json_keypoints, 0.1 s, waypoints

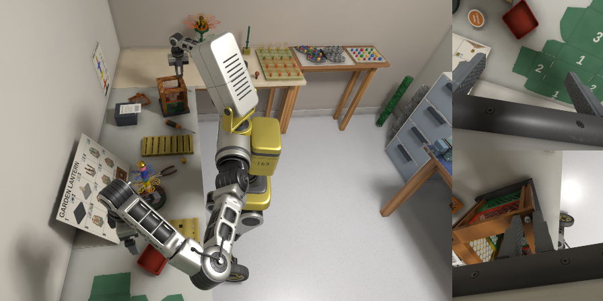R 377 -646 988, 0 0 -100, -96 -29 0, 16. L 335 396 1140, 0 0 -100, -33 94 0, 110. Base. Camera 86 732 1925, -1 -65 -76, -100 -5 5
{"right": {"points": [376.7, -645.9, 1107.8, 393.7, -640.4, 987.8, 359.4, -650.9, 987.8]}, "left": {"points": [334.5, 396.3, 1260.0, 313.4, 457.4, 1139.8, 356.7, 334.8, 1140.3]}, "base": [0.0, 0.0, 0.000]}

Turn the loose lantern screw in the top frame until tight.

{"right": {"points": [376.3, -645.8, 1108.5, 390.5, -633.9, 988.5, 362.0, -657.2, 988.5]}, "left": {"points": [335.4, 396.1, 1260.2, 314.4, 457.0, 1139.9, 357.6, 334.4, 1140.4]}, "base": [-0.4, 0.0, 0.000]}
